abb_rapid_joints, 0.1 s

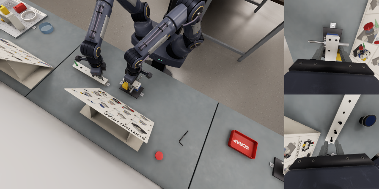R joints -12 45 -7 72 -16 67 -107, 574 -173 940, 0 0 -100, -87 -50 0, 24. L joints -40 48 -25 78 -1 65 112, 515 23 955, 0 1 -100, 100 0 0, 54. Torso joints 493. Base. Camera 838 204 1648, -37 -13 -92, -50 86 9
T_ROB_R: MoveAbsJ [-11.6,44.5,-7.1,71.9,-16.1,66.8,-106.6], vmax, fine, tool0;
T_ROB_R: g_MoveTo 24.0;
T_ROB_L: MoveAbsJ [-40.2,47.8,-24.7,78.0,-1.2,65.0,112.5], vmax, fine, tool0;
T_ROB_L: g_MoveTo 53.9;
Set_torso [493.3];
Set_base [0.0,0.0,0.0];

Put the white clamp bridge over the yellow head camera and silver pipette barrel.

T_ROB_R: MoveAbsJ [-11.5,44.6,-7.0,71.9,-16.1,66.7,-106.6], vmax, fine, tool0;
T_ROB_L: MoveAbsJ [-40.3,47.6,-24.8,78.0,-1.2,65.1,112.5], vmax, fine, tool0;
Set_base [-0.1,0.2,0.0];
